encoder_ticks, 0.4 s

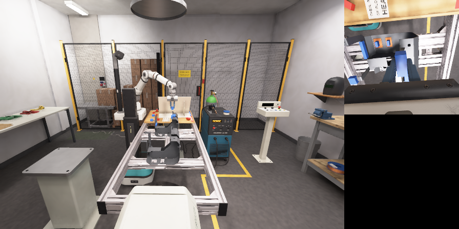R joints 126 36 77 0 66 54, -310 -505 258, -1 -1 -100, 0 -100 1, 22. Torso joints 605. Base. Camera -1794 -531 638, 96 2 -30, 2 -100 0
3484,2462,2920,2047,2803,2660,22,605,0,0,2048

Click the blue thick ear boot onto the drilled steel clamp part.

3482,2464,2924,2046,2796,2662,0,605,0,0,2048
